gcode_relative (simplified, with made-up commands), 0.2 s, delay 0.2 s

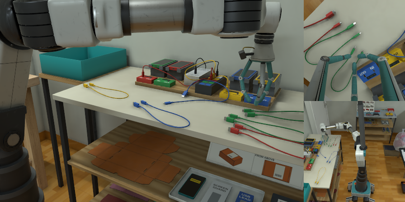R 637 -522 59, 0 0 -100, 91 42 0, 25, tips 0 -19 200, 16 9 199, -16 10 200. Base. Camera -305 -700 403, 78 51 -36, 55 -84 0

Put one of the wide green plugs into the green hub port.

G91 G1 X-2.6 Y0.3 Z-18.2 A0.1 B-0.4 C0.6 S25.0
